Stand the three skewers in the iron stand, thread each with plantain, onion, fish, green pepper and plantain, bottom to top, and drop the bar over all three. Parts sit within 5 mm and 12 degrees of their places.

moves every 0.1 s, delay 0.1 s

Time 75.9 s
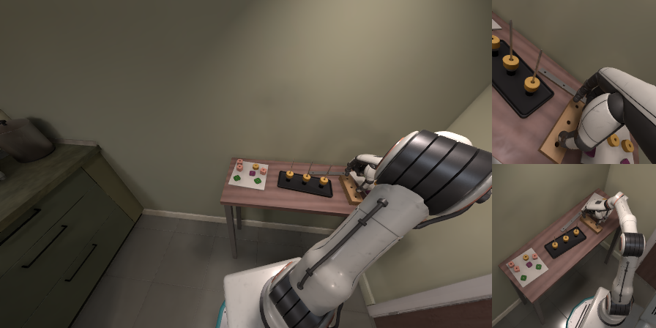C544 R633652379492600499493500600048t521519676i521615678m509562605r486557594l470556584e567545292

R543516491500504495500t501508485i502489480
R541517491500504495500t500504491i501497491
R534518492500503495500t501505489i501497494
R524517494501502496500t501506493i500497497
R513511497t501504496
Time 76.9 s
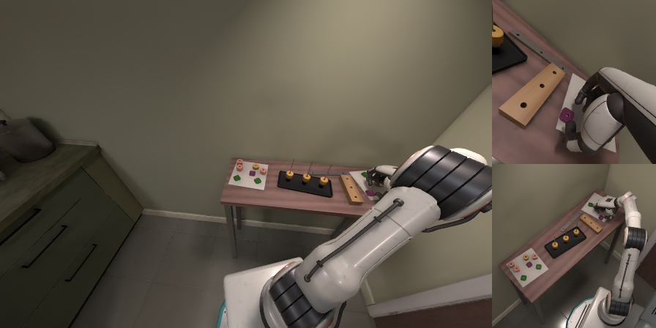C544 R657663374501600500500500600025t524534654i524599656m509562605r486557594l470556584e581554295

R499514500
R498517499
R499513499
R499507499
hold
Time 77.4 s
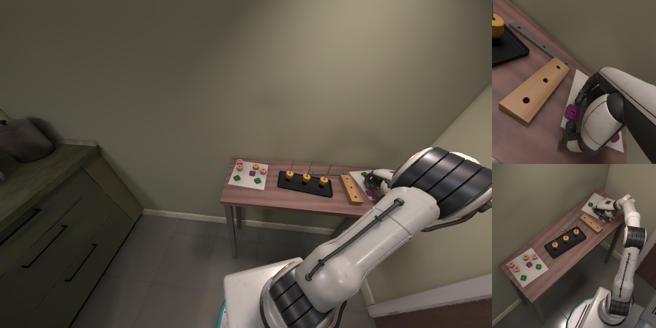C544 R657670374501600500500500600025t524534654i524599656m509562605r486557594l470556584e583556296

hold
R499499500t500502501i500500501
Rt501507501i501495501
Rt500512500i501489501
Rt500501499i500499499m500500499
Rt500502498i500499498m500500496r500500497l500500497
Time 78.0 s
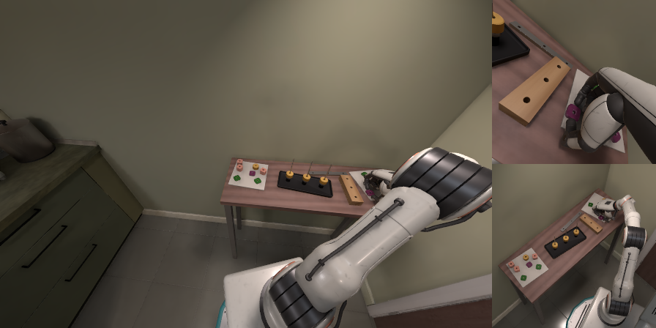C544 R657670374501600500500500600016t524541655i524594657m509562605r486557594l470556584e583556296

Rt501503498i501498498m500500495r500500496l501500496
Rm500500495r500500496
R499495500t500503499i500496499m500500495r500500496l501501496
R497489500t500503499m500500496r500500496
R489482502500501500500m500500496r500501496l500501497
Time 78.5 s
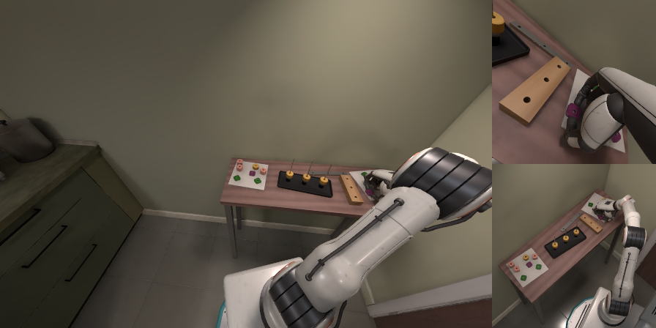C544 R657670374501600500500500600014t525542654i525593655m509562599r486557589l470556580e583556296

R477477504500503500500t500504499i500496499m501500496r500501496l500501497
R468471506500504500500m501500496r500501496l500501497
R462467506500504500500m500500496r500501496l500501497
R460465507500504500500m500501497l500501497
R460465507500504501500m500502498r499502498l500501498
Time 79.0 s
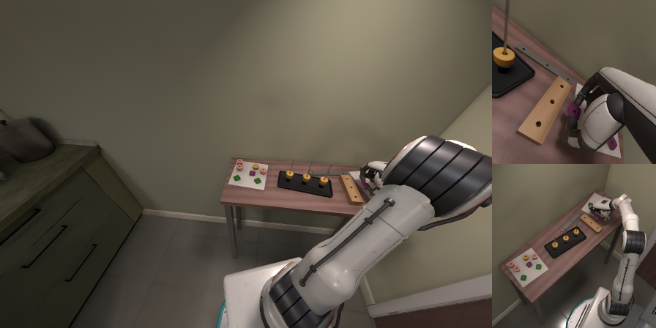C544 R645657377501600500505500600013t524542654i524592655m509562592r486558582l470558574e570546292

R461465507500504501500
R461466507499504501500
R460466507499504501500i501496499m500500499r500502499
R458467508500504501500
R457469508500504500500
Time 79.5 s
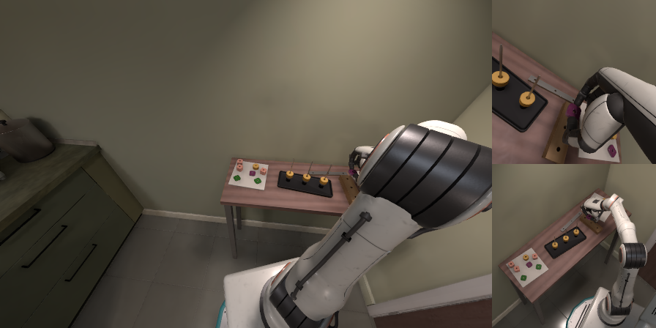C544 R623638381501600500514500599014t524542654i524592655m509564590r486560580l469559572e551537283

R457472508499504500500
R460479507500504501500
R467490506500503501500
R480498504500502501500
R492500502
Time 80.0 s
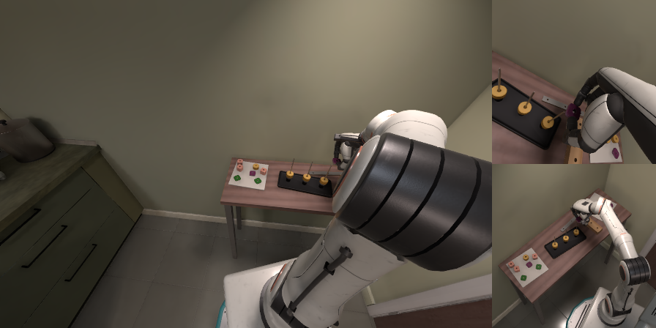C544 R602626385502600500521500598014t524542654i525592656m509564589r486561580l469559572e538534273

hold
R500499499
hold
R500502499
R500507499500501500500
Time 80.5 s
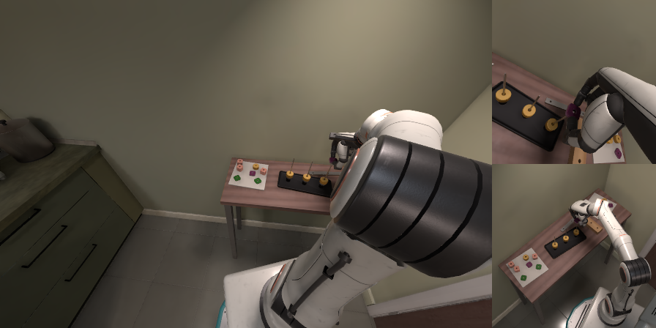C544 R600626386501600500522500598014t524542654i525592656m509564589r486561580l469559572e537534273

R500510498
R500509499
R500509499
R499509499
R499507499
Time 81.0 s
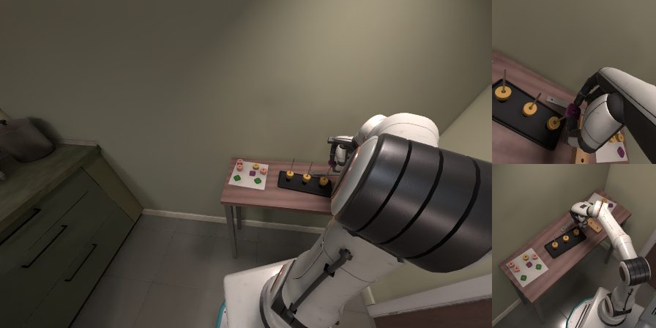C544 R600631385501600500523500597014t524542654i525592656m509564589r486561580l469559572e538534274

hold
hold
hold
R500515500
R500530500
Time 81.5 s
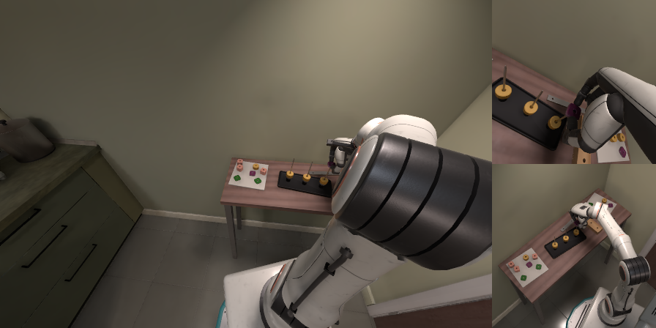C544 R600632385501600500523500597014t524543654i525592655m509564589r486561580l469559572e538534274

R499538499
R499537499
R499537499
R500535499
R500525499
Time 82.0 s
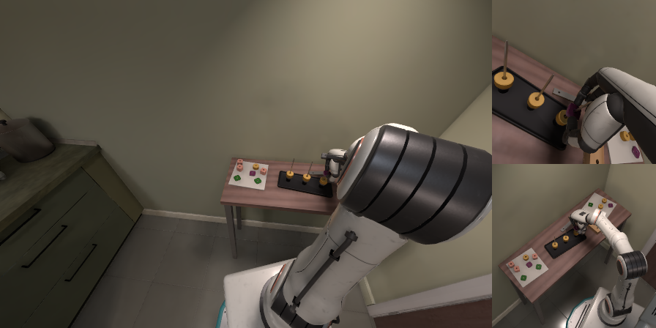C544 R600649385500600500523500597014t524543653i525592655m509564589r486561580l469559572e543535280

R499514499
hold
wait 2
Rt501502500i500498500
R500500500t500499500i500499500
Ri500501500
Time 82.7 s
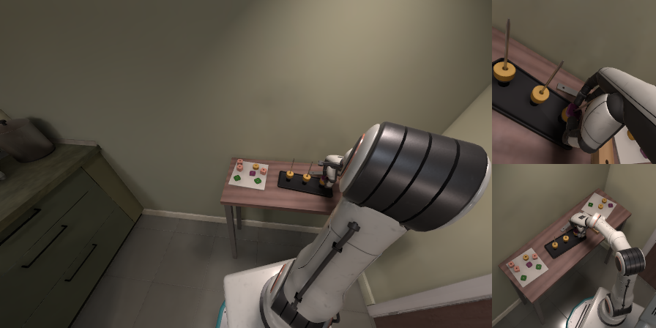C544 R600656385501600500523500597015t524542654i525592655m509564589r486561580l469559572e545536283

Rt500498500i500502500
R499499499t500498500i500503500
R501498499t500497500i500503500
R510493499500502500500t499494500i499505500m500499506r500497504l501498504
R521489498500504500500t499495501m500499508r500498504l500498504
R535487496500506500500i499502501m500500508r500497509l501498508
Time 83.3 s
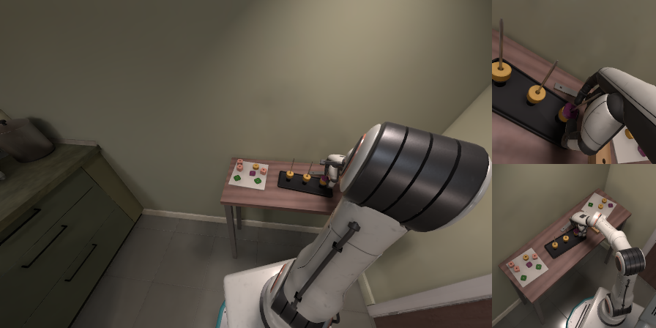C544 R603654385501600500525500597023t524536653i524598655m509563593r486559582l469558575e545536282

R545488495500508500500m499500509l501498506
R551493494500509500500m499499508r500500505l500500504
R552498494500510500500r500500503l500500502
R552502495500510499500r500500503l500500503
R552504495500510499500m500500501
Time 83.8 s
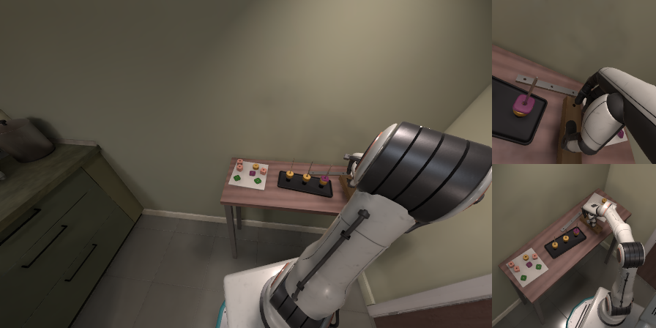C544 R628651382499600500540500592025t523534654i524599656m508562604r486558591l469556582e553538286

R552507495500510499500r500499502l501500502
R552508494500510498500
R551510494500509498500r500500501
R550510495500509498500
R550511495500510499500
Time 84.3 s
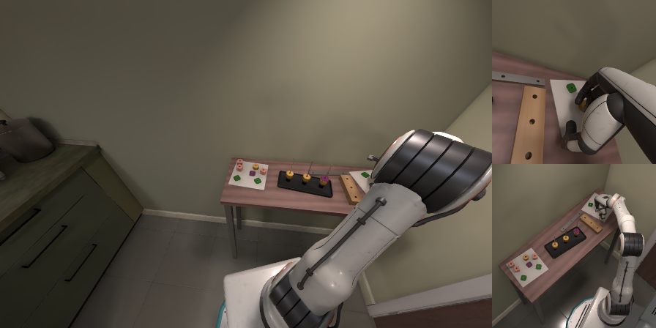C544 R657656379499600500555501583025t523534654i524599656m508562605r486557594l470556585e567545293

R551511495500510499500
R551512495500509498500
R549511495500509498500
R540508496501508498500
R530506497501506498500
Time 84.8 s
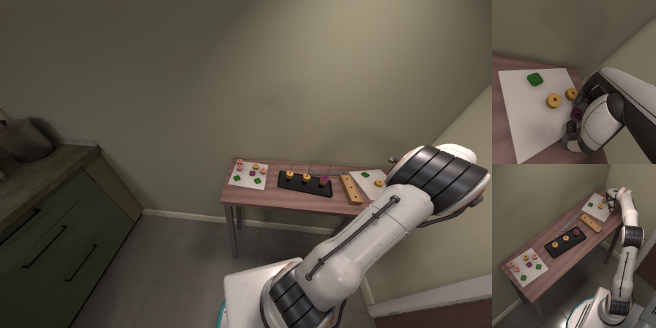C544 R684662377499600499569502573025t523534654i524599656m508562605r486557594l470556585e583557299

R515502499
R504500500500501498500
hold
hold
R499508500
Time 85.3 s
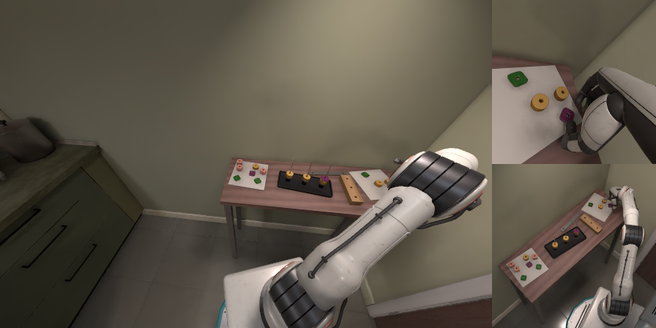C544 R690663376500600500572500570025t523534654i524599656m508562605r486557594l470556585e587561300

R499517500
R499518500
R499511500
R499504500
hold
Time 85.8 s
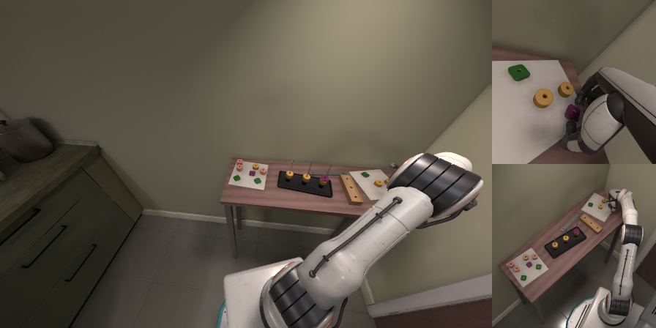C544 R690670376500600500572500570025t523534654i524599656m508562605r486557594l470556585e588563301

hold
Rt501504500i500497500
Rt501509500i501492500
Rt500502500i500499500
Rt500502499i500498499m500500498r500500498l500500498
Rt500503498i500497498m500500495r500500496l500500496
